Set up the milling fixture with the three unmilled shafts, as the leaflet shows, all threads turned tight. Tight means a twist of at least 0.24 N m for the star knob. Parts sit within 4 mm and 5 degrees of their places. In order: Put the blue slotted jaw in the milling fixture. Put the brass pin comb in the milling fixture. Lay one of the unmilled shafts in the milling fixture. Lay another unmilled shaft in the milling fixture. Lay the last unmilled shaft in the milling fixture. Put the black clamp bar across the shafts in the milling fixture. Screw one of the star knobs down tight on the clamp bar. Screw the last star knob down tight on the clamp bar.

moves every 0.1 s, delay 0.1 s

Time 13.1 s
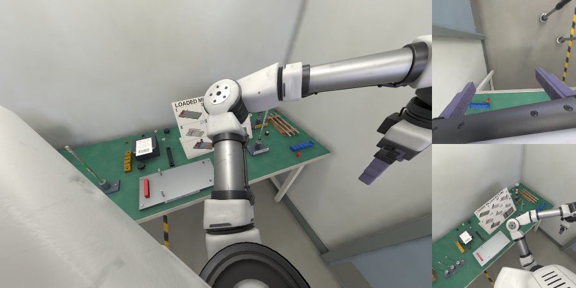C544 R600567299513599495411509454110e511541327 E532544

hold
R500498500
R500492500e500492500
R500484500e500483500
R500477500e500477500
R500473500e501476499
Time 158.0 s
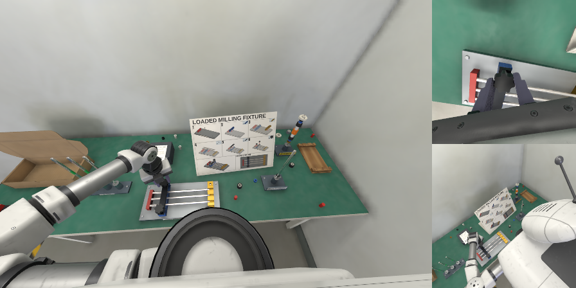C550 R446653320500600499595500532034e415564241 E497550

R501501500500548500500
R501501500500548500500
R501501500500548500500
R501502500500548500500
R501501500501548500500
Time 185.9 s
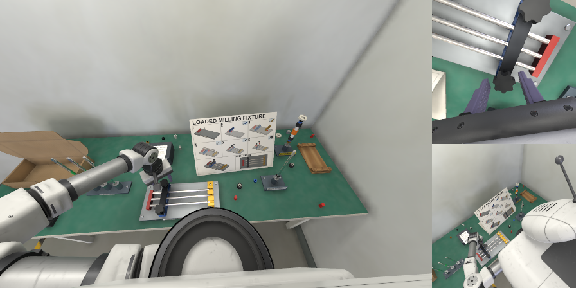C550 R446654320500600500420500441052e416557244 E497550

R500487500
R500475500
R500465500501500500500
R499461500503500502500
R499462501507500506500e506488480
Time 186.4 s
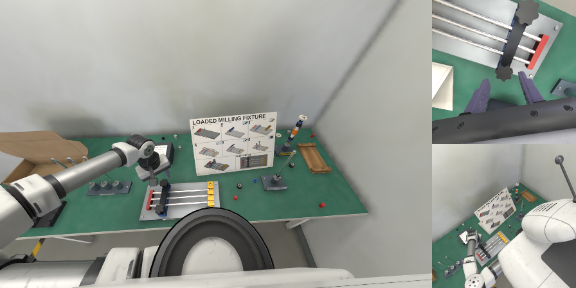C550 R446640320498600502420500441052e418548240 E497550

R499466502510500508500e504498476
R498472503510500508500e504497479
R498477503509500507500e504497483
R498482502507500505500e501506485
R498487501505500504500e499511489
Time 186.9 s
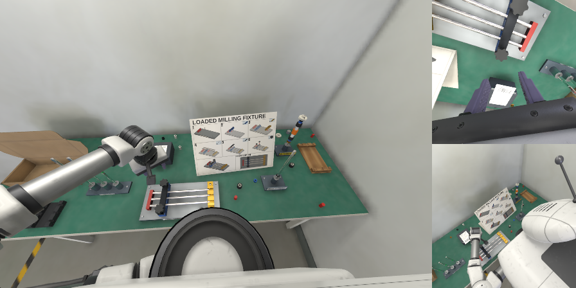C550 R445626322485597518420499441052e420548230 E497550

R499494501e498507494
hold
hold
hold
hold
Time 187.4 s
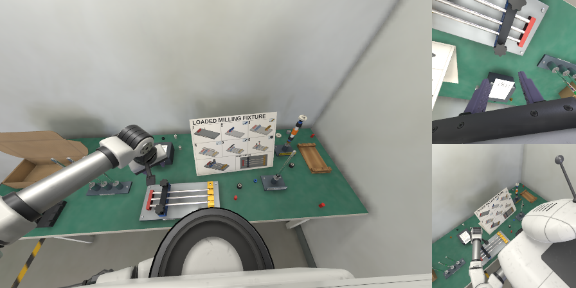C550 R444624322483597520420499440052e420550228 E497550

hold
hold
hold
hold
hold
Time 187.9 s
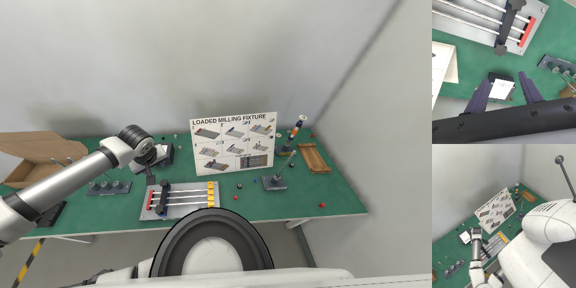C550 R444624322484597520420499441052e420550228 E497550

done
